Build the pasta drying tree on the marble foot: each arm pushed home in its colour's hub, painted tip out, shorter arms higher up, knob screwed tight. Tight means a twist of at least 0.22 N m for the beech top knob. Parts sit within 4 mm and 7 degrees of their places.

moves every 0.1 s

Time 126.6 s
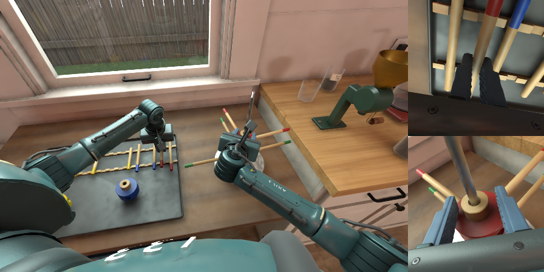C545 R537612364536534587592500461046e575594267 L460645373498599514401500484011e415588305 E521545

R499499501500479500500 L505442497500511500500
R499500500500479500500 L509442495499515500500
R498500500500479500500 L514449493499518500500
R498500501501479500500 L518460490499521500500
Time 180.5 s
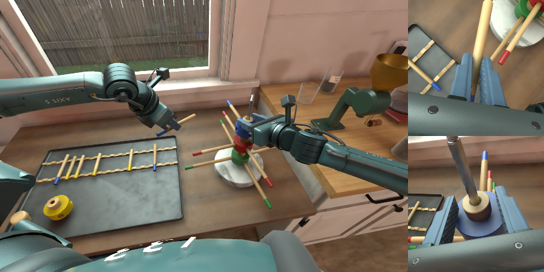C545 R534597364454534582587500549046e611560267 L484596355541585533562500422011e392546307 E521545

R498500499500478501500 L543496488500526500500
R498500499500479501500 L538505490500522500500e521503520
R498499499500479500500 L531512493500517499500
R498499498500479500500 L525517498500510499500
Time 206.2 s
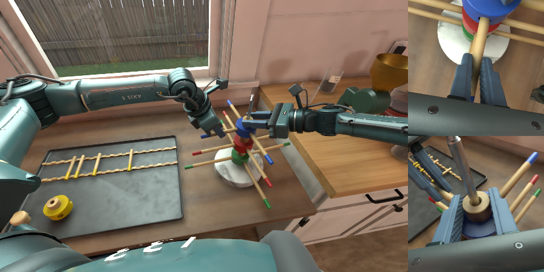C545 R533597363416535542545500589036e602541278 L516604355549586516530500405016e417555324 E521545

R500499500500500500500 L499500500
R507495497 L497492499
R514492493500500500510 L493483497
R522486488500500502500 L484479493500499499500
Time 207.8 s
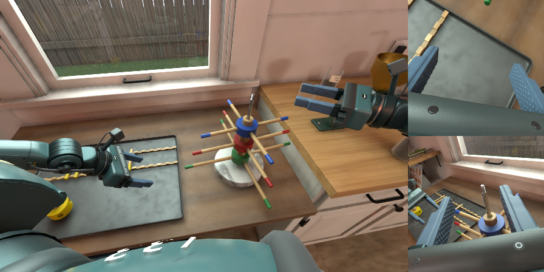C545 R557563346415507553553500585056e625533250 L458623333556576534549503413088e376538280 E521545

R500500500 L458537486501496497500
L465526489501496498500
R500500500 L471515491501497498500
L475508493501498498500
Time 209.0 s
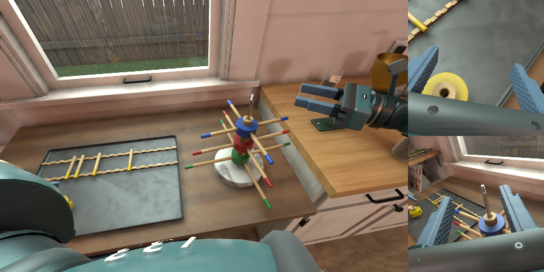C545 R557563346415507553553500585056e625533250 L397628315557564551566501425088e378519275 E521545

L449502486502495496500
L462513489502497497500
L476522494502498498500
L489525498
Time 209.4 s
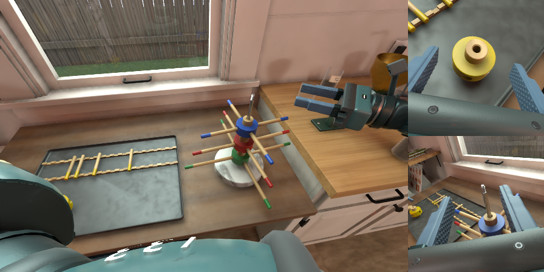C545 R557563346415507553553500585056e626533250 L382635311558560555569500428088e376529278 E521545

L497521500500499500500
L500511500
hold
hold
hold
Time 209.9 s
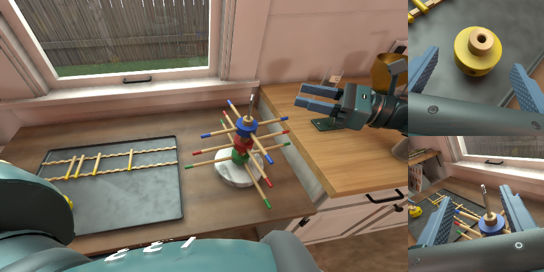C545 R557563346415507553553500585056e625533250 L382639310557560556570500428088e376535280 E521545

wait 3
L500500501
hold
hold
L503503502
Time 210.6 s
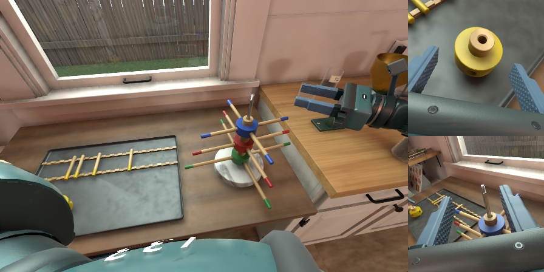C545 R557563346415507553553500585056e625533250 L382639311557560556570500428088e376535280 E521545

L507507505
L511511509
L513513510
L512513510
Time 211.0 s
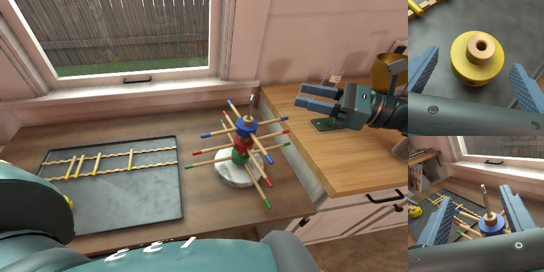C545 R557563346415507553553500585056e625533250 L385642313557560556570500428088e376538280 E521545

L510511509
L507508508
L505505505
L503503502
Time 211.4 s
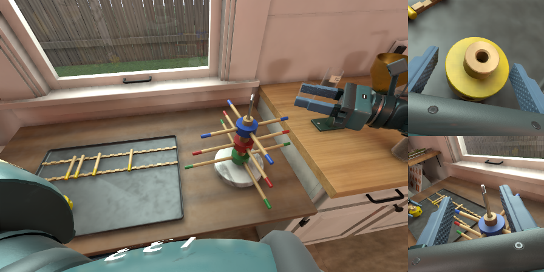C545 R557563346415507553553500585056e625533250 L390647317557560556570500428088e377541281 E521545

L501501501
hold
L500500500500500500467
hold
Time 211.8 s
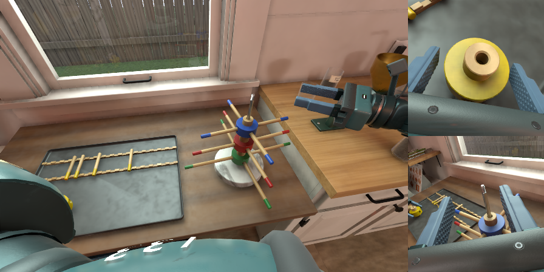C545 R557563346415507553553500585056e625533250 L390647318557560556570500428081e377541281 E521545

hold
hold
hold
hold
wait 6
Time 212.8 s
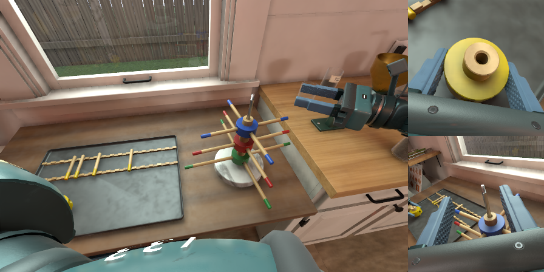C545 R557563346415507553553500585056e625533250 L390647317557560556570500428067e377541281 E521545

Re501500500 Le498500495
hold
L500500500
L500497499
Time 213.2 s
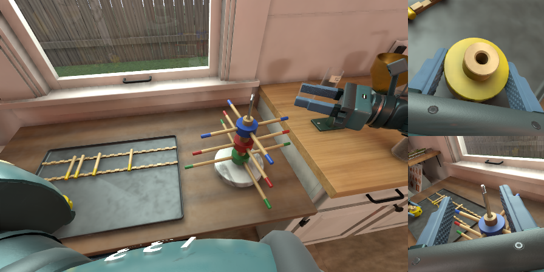C545 R557563346415507553553500585056e625533250 L390647318557560556570500428067e376541280 E521545

Re500500501 L500488499e496488488
L504479501
L516472505
L530475510500502500500
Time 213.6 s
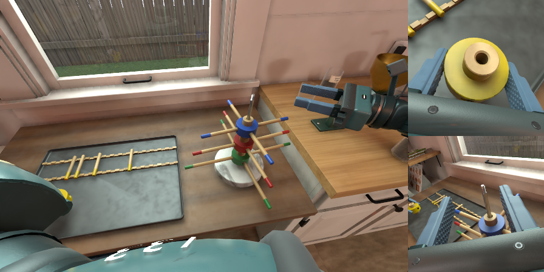C545 R557563346415507553553500585056e626533250 L393639319557560556570500428067e375533273 E521545

L545486517500504500500
L555496521500504499500
L559500522500504499500
L559499521500504500500
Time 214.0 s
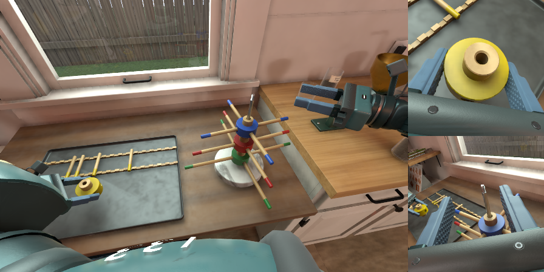C545 R557563346415507553553500585056e626533250 L415636327560560552565500424067e375532273 E521545

L559497520500504500500
L557492519500504500500
L554483518500503499500
L550474516500503500500
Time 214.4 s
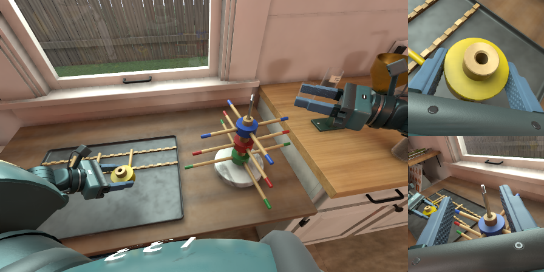C545 R557563346415507553553500585056e625533250 L443630336564560548561500421067e375537277 E521545

L547466514500503500500
L543462512500503499500e498509497
Re500498501 L535468510500503499500e498512497
L530472508e501510503
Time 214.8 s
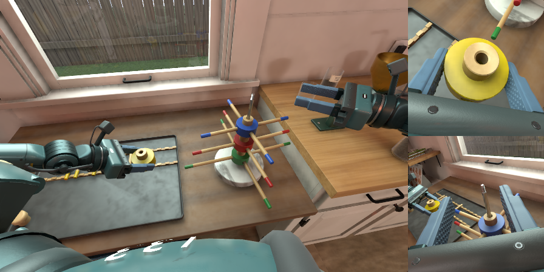C545 R557563346415507553553500585056e625533250 L460615341566560545557500418067e375540276 E521545

L529473509501502500500
L535468511500503500500
L542460513500503500500
L546457513500503500500
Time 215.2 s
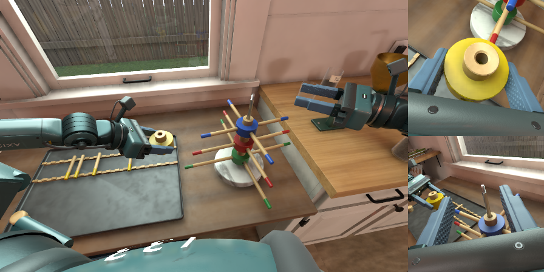C545 R557563346415507553553500585056e625533250 L474602345567561543554500416067e378542284 E521545

L546457513501503499500
L545459512501503499500e520496539
L545459512500503500500
L546459512500504500500
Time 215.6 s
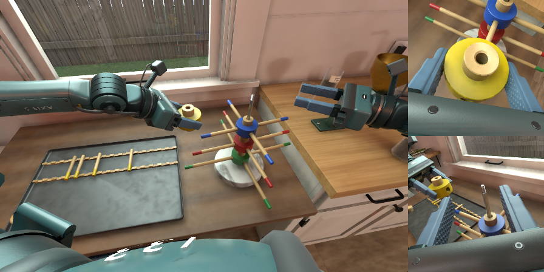C545 R557563346415507553553500585056e625533251 L494584350569560540550500413067e387541301 E521545

L547461512500504500500
L547462512501503499500
L546463512501502499500e539482532
L544470512500502500500
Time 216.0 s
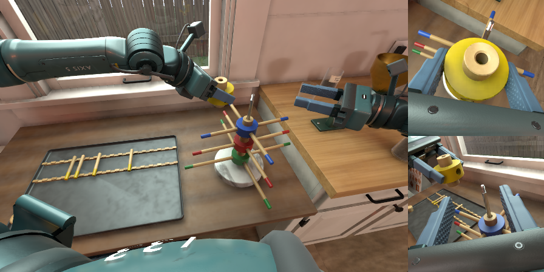C545 R557563346415507553553500585056e625533250 L517566356571560536545500411067e403535317 E521545

L542478512500502500500
L541487512
L537493512
L529498510
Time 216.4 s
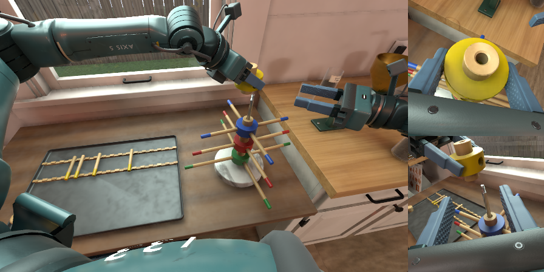C545 R557563346415507553553500585056e625533250 L535561361572560535544500410067e419531326 E521545

L520500507
L509501503
hold
hold
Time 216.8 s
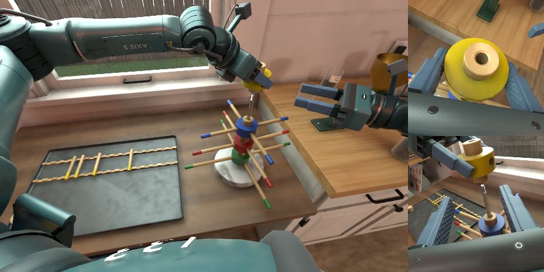C545 R557563346415507553553500585056e625533251 L538561362572560535544500410067e425531328 E521545

L500500500
hold
hold
L500502500
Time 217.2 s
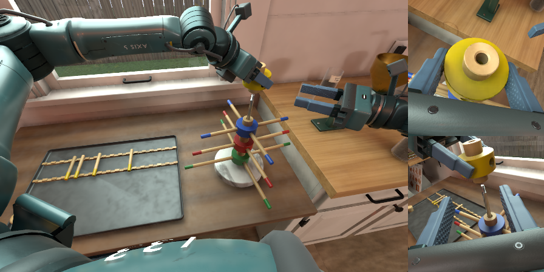C545 R557563346415507553553500585056e625533250 L538561362572560535544500410067e425531328 E521545

L500503501
L500505501
L500507501
L500511500e500501500
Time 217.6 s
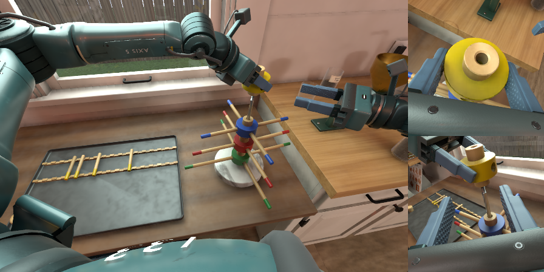C545 R557563346415507553553500585056e625533251 L539564363572560535544500410067e425532328 E521545

L499514500
L500514500501501500500
L500515500
L500515500
